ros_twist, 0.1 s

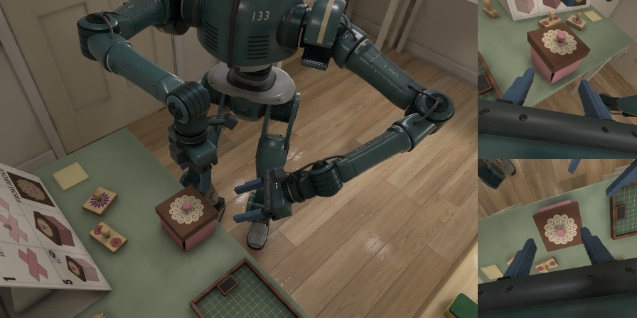R 487 40 198, -1 1 -100, 52 85 0, 70. L 472 145 121, 26 -81 -52, -95 -31 1, 70. Base. Camera 952 274 839, -64 -19 -75, -33 94 5

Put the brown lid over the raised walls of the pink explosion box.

finished: true
